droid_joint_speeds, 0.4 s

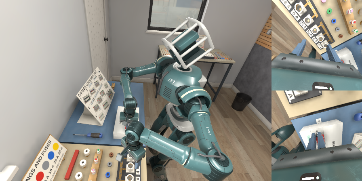R joints 83 -6 -93 85 -96 87 11, 369 119 109, -1 -1 -100, 98 -18 0, 8. L joints 84 78 -78 113 -89 96 -115, 391 376 193, 1 -1 -100, 51 -86 1, 70. Torso joints 447. Base. Camera 473 730 847, -17 -80 -58, -98 17 6

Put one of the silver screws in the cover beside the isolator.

[-0.05, -0.02, -0.05, -0.04, -0.04, -0.05, -0.01, 1.00, 0.00, 0.00, 0.00, 0.00, 0.00, 0.00, 0.00, 0.36, 0.000, 0.000, 0.000, 0.000]
